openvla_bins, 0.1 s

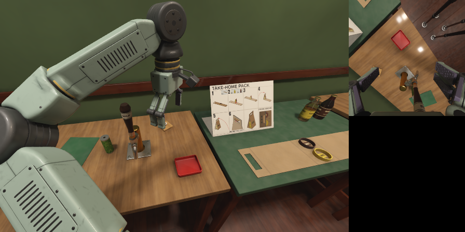R -17 -5 435, 1 80 60, -46 53 -71, 120. Base. Camera 1363, 0 -80 -60

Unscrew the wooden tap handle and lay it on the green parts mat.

117 129 132 127 117 121 255 128 128 128
